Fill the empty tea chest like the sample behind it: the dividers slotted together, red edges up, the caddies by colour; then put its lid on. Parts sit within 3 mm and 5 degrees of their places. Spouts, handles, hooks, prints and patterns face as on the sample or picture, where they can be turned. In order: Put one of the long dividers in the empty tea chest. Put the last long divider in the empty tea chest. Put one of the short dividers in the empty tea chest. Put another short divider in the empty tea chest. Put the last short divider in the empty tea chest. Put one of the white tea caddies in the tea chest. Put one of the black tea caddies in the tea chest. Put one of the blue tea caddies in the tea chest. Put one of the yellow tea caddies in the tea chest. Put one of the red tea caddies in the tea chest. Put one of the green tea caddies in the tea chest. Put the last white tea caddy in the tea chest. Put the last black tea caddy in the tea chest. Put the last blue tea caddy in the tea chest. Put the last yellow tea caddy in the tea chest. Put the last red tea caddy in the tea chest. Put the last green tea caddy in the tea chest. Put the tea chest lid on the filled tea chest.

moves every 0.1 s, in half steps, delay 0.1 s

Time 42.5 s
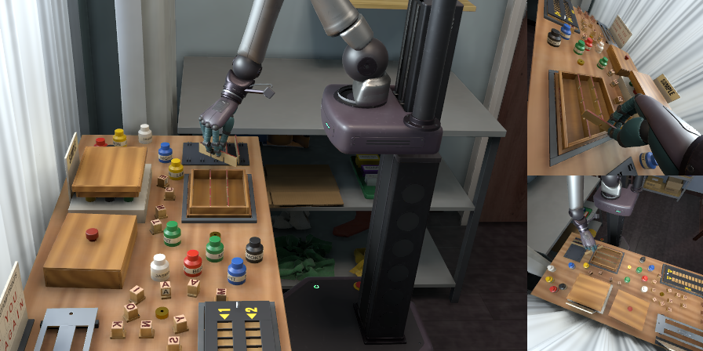C530 R480699625496600495444493417000t515541624i524554625m505554625r490543556l478541551e518566641

R509500411500444500500
R509498411500444500500
R511498410498446501500
R511498410498446501500
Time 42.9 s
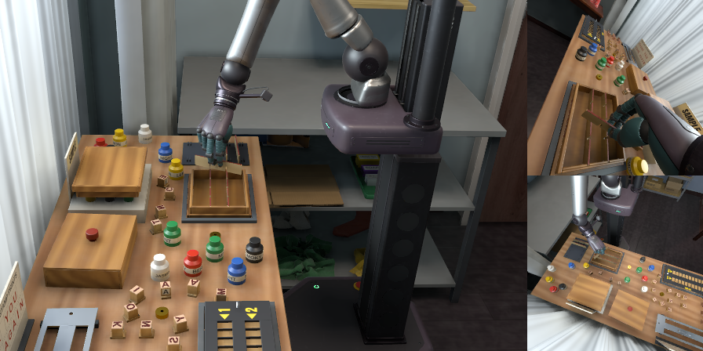C530 R482700611498600494471494405000t515541624i524554625m505554625r490543556l478542550e517567635

R510500413500446500500
R511504410499448498500
R508514422499456498500
R508524445500470500500
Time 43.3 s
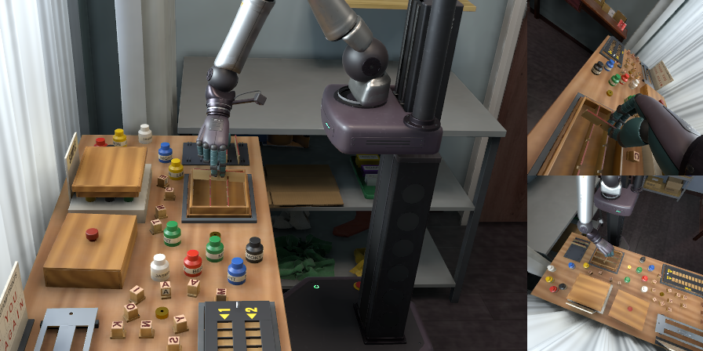C530 R483700597500600494498494400000t515541624i524554625m505554625r490543556l478542550e515570628

R505526469
R505520488498492501500
R503510497
hold
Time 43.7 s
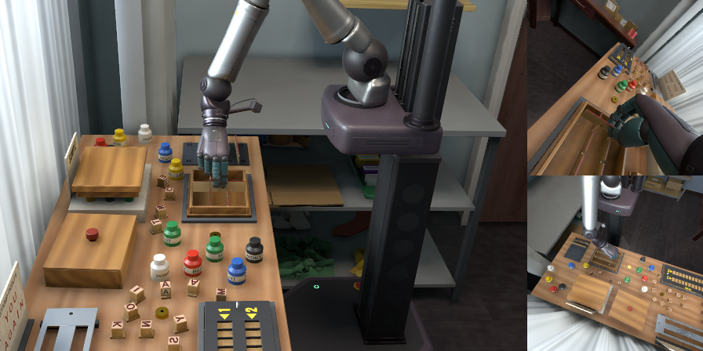C530 R484704593500600493505493400000t515541624i524554625m506554625r490543556l478542550e512573626

hold
R501498502
hold
Rl501499502
hold
hold
Rl501499501
Rl501499501
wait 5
R503502501
R501506504501500502500
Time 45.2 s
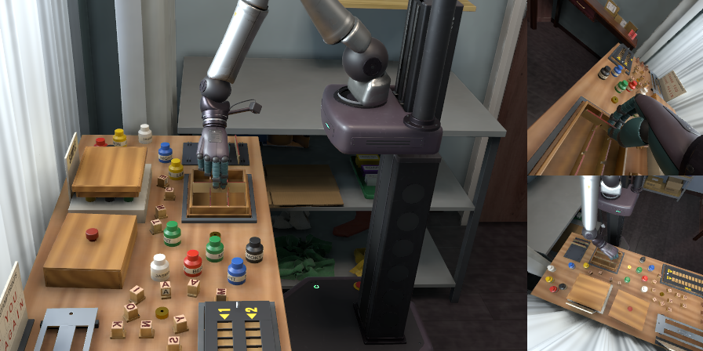C530 R484704593500600493505493400000t515541624i524554625m505554625r490543556l479540553e512573626

R501510504
R501512504501500504500
R501512504
R501512504
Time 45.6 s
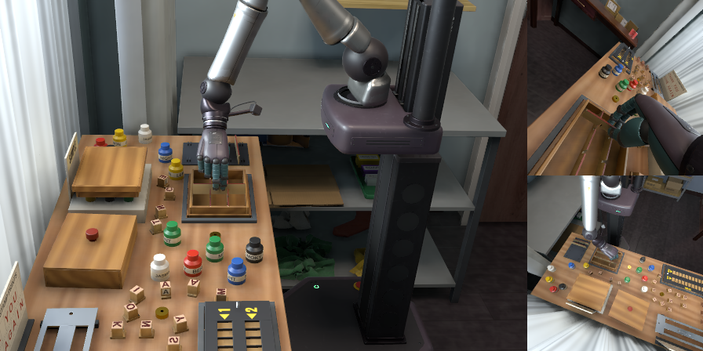C530 R483706594499600493505493400000t515541624i524554625m505554625r490543556l479540553e511574627

R503512503
R503512501
R503512501
R501512502
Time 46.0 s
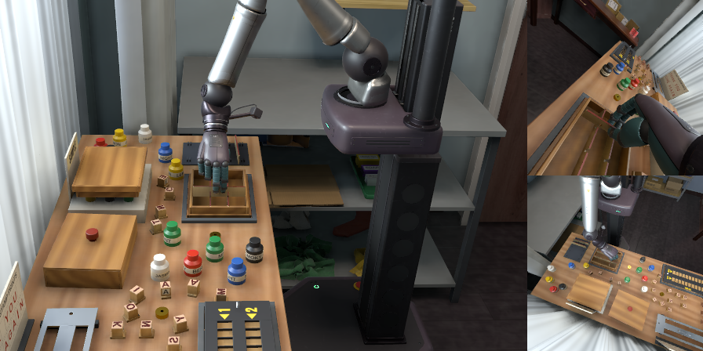C530 R484708594499600494506494400000t515541624i524554625m506554625r490543556l479540553e509576627

R501512502
R501514502
R503514501
R503514501
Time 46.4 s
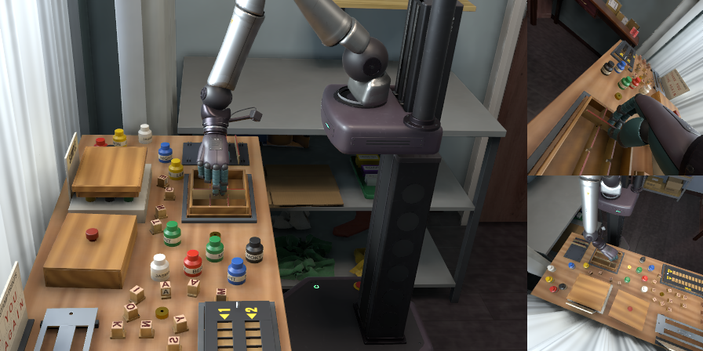C530 R483710594499600494505494400000t515541624i524554625m505554625r490543556l479540553e508577627

R503514501
R503514501
R503514501
R501514502
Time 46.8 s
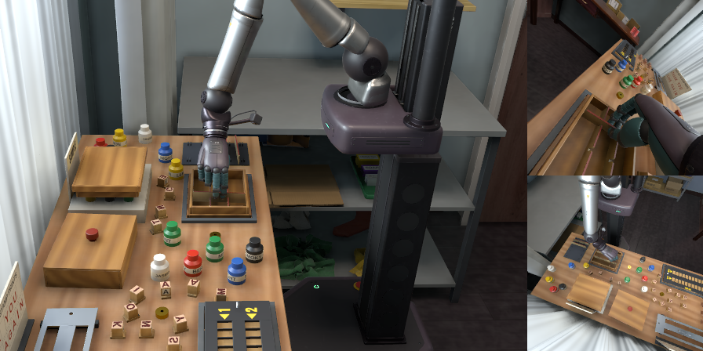C530 R484712594499600493506494400000t515541624i524554625m505554625r490543556l479540553e506579627

R501514502
R501514502
R503512501
hold
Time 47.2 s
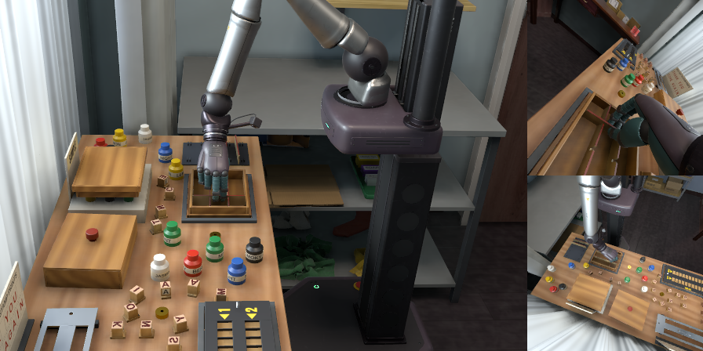C530 R483714594499600493505494400000t515541624i524554625m505554625r490543556l479540553e505581627

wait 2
Rt502513495i498493497m500494497l500499501
Rt501504499i499498499m500498499
Rt500499500i500501500m500501500l500501500
Rt500497500i500503500m500503500l500501500
Rt500495500i500505500m500505500
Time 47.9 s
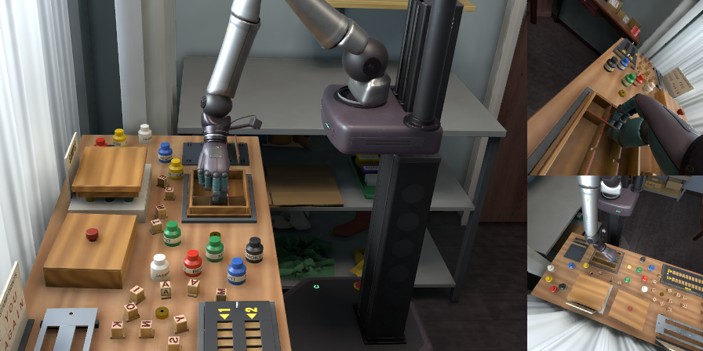C530 R484715594499600494505494400002t515539625i523556625m506556625r490543556l478540553e505581627

Rt500494500i500506500m500506500r500498503l501499502
R501498502i500503500m500502500r500498506l501499504
Rr500500505l500500503
R501496502t501500500r500499503l500500502
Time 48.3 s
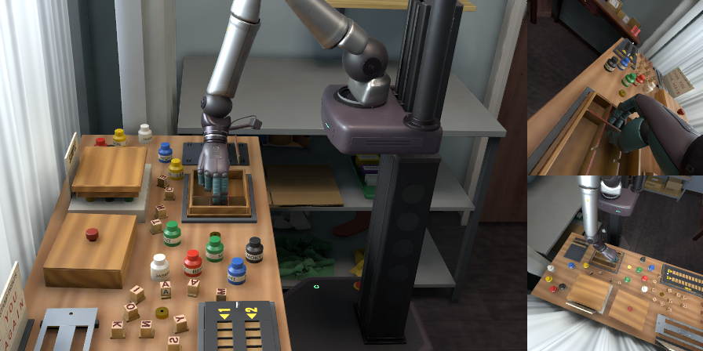C530 R484715594499600494505494400011t514534625i523560625m506560625r490541561l479539556e504581627

R501480504m501500500r500500502l500500502
R502464508500502500500r500500502
R503452528500516500500r500500502l501500502
R504450551500530500500r500500502
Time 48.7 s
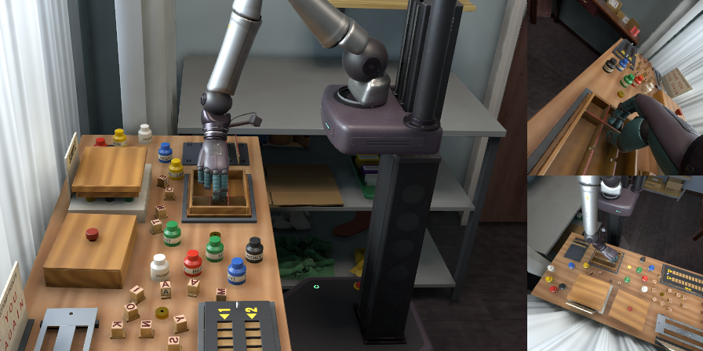C530 R484711595499600494504494400011t515534625i523560625m507560625r490541564l479539558e507578627

R502460573500542500500
R503472583498548501500r500500502l500500501
R502486585498552501500r500499501
R503492587498554501500r500499501
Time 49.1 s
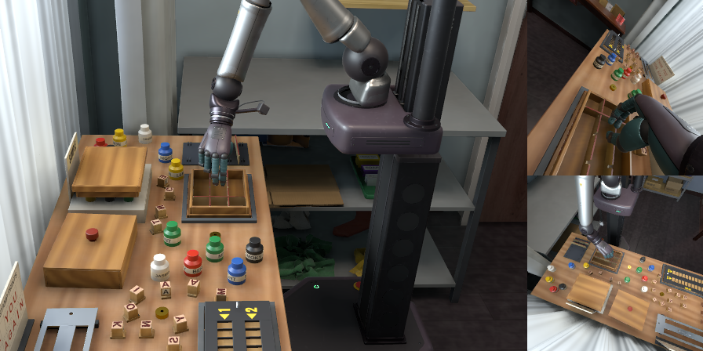C530 R483706606497600494481493402011t515534625i523560625m507560625r490541566l479539560e512572634

R505496587499554498500
R505498587500554500500
R505498587500552500500
R505500587500552500500
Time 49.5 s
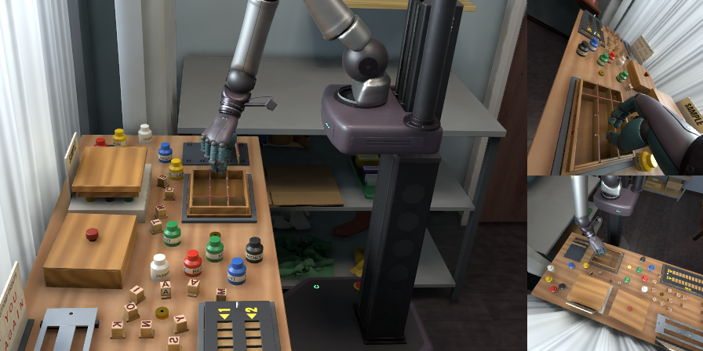C530 R484706619495600494454493412011t515534625i523560625m507560625r490540566l479539560e513570641

R503500587500552500500
R502500585500554500500
R503500587500554500500
R504498585500554500500
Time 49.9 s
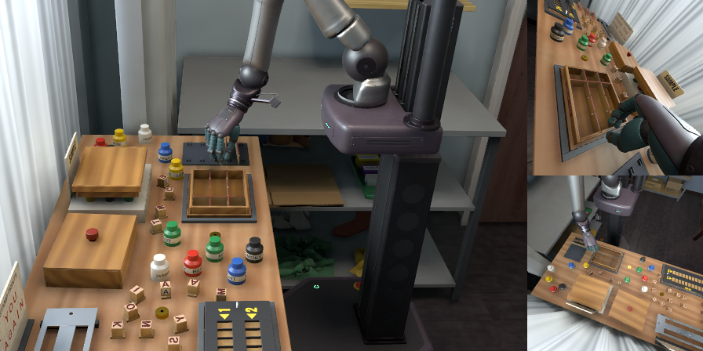C530 R484706632494600495431493428011t515534625i523560625m507560625r490540566l479539560e514570646

R505498587500552500500
R505498587500552500500
R502500585500552500500
R502500585500554500500
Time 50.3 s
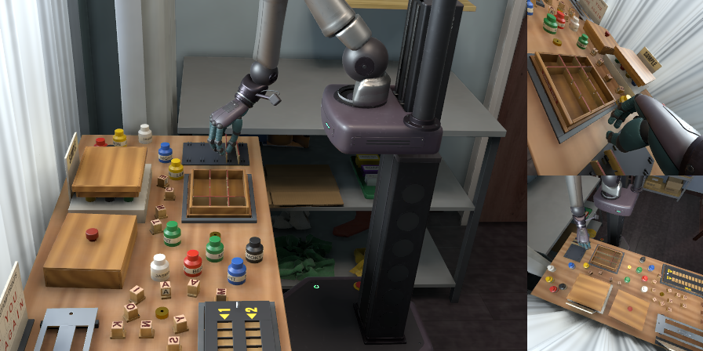C530 R484705645493600497414493450011t515534625i523560625m507560625r490540566l479539560e515570650

R502500585500554500500
R505500587500554500500
R505502587500552500500
R503506583500548500500
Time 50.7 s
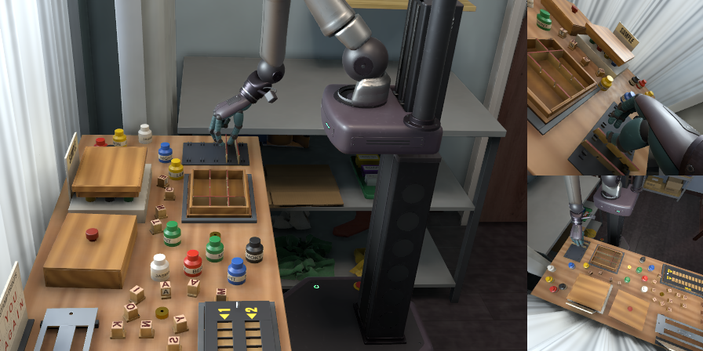C530 R484706658493600498403493476011t515534625i523560625m507560625r490540566l479539560e515570653

R502516566500536500500
R501524544500524500500
R503522522
hold
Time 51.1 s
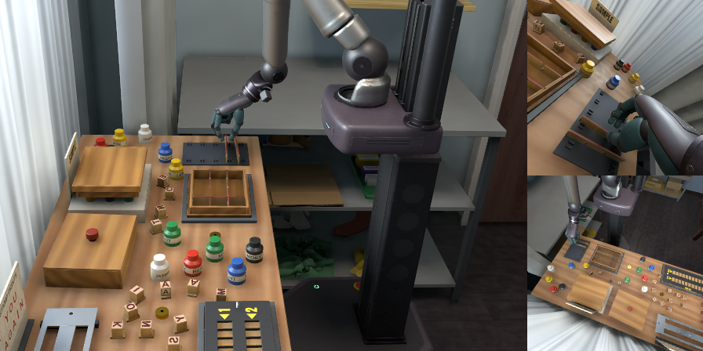C530 R484709667493600499401493492011t515534625i523560625m507560625r490540566l479539560e513573656

R501506504
hold
hold
hold
hold
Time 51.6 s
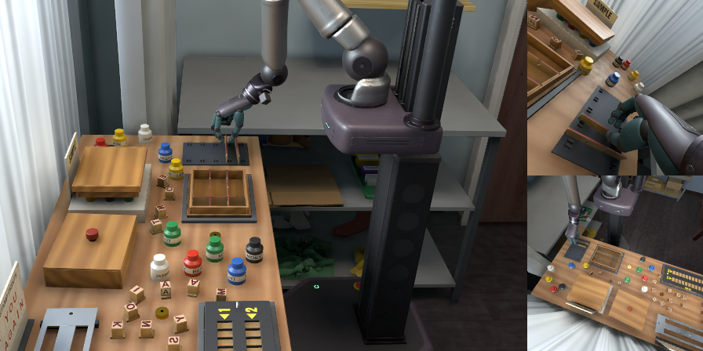C530 R484710667493600500401493493011t515534625i523560625m507560625r490540566l479539560e512574656

hold
hold
R503498497
hold
hold
R502500499
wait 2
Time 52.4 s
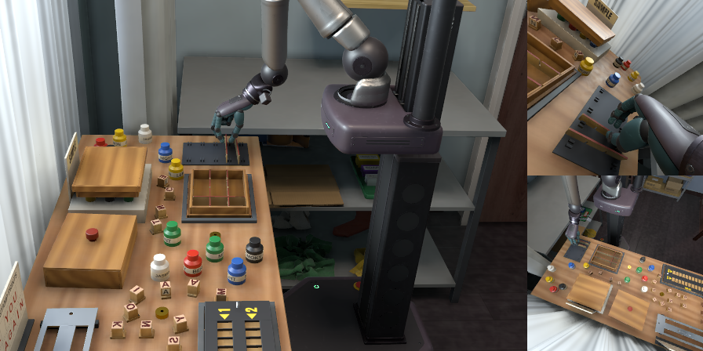C530 R484710667493600500401493493011t515534625i523560625m507560625r490540566l479539560e512574656

hold
R501502502
R501508502
R501512502
R501516502
R503518501
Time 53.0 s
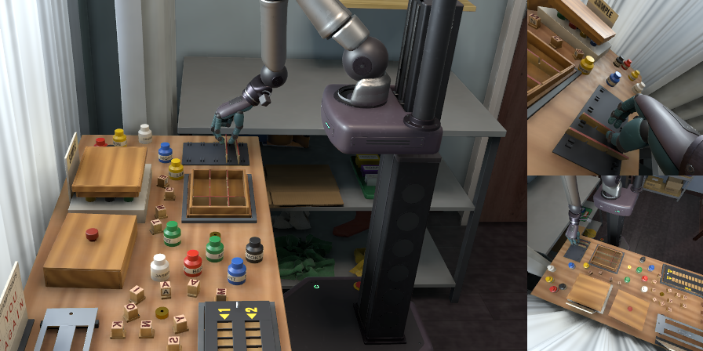C530 R484711667493600500401493493011t515534625i523560625m507560625r490540566l479539560e510576657

R503520501
R502520499
R502516499
hold
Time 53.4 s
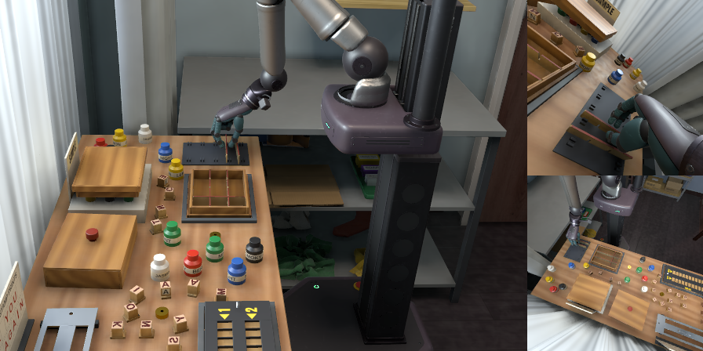C530 R484714667493600500401493493011t515534625i523560625m507560625r490540566l479539560e508579657

hold
hold
hold
Rt500505500i500496500m500495500
hold
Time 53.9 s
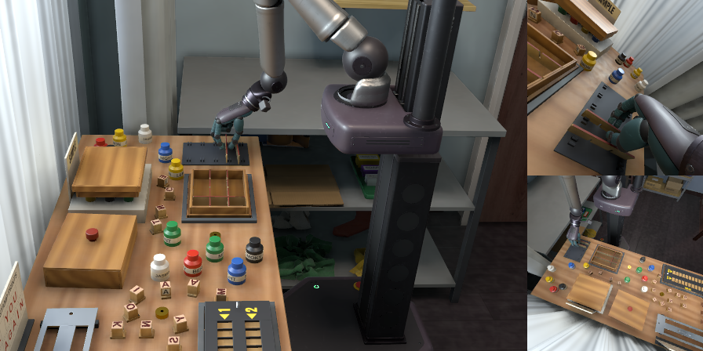C530 R484715667493600500401493493009t515535625i523559625m507559625r490540566l479539560e507580657

Rt500505500i500495500m500495500
Rt500505500i500495500m500495500
Rt500505500i500495500m500495500
Rt500503499i500499500m499499500
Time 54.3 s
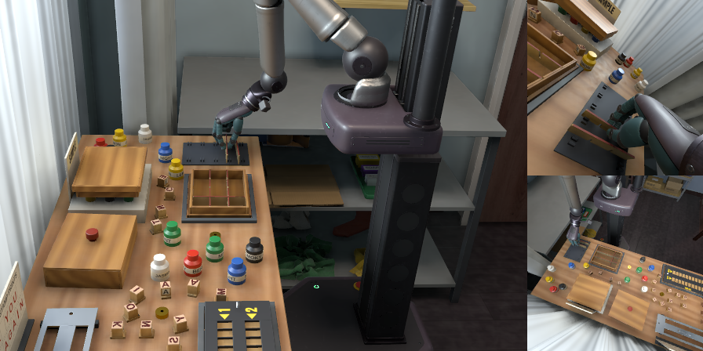C530 R484715667493600500401493493000t515539625i524554626m507554626r490540566l479539560e507580657

Rt500510496i499498498m499497497r500500499l500500499
Rt501516494i498495497m499494496r500500497l501500497
Rt502518492i498492496m499491495
Rt502517493r500500497l501500497
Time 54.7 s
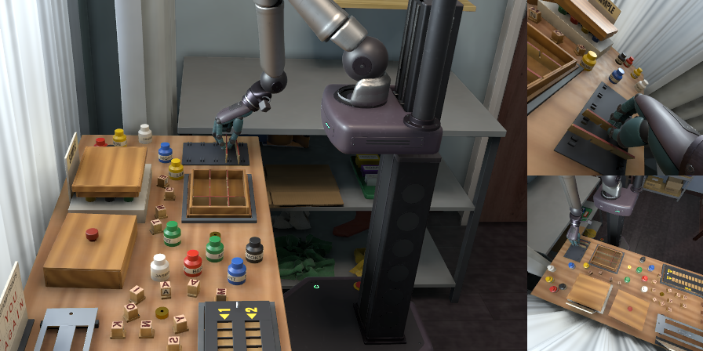C530 R484715667493600500401493493000t515541624i523554625m506554625r490540564l479539557e507580657

Ri499492497r500500497l501500497
Rr500500497
R502490499r500500497l500500498
R502478499
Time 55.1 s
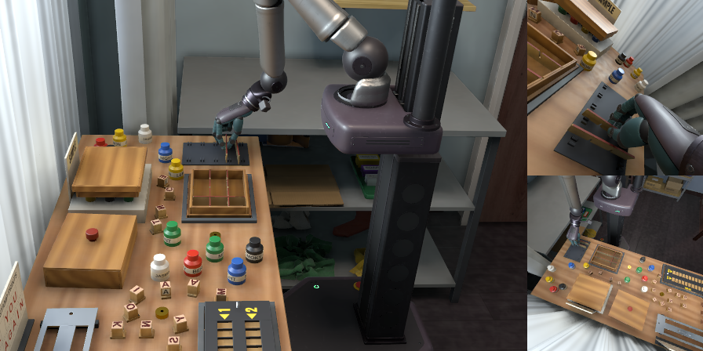C530 R484715667493600500401493493000t515541624i524554625m506554625r491540560l480539554e507580657

R501456496500496500500r500501497l500501498
R500432487500486500500
R500424475500474500500
R501432458500462500500t502516494r499501499l500501499e565438479
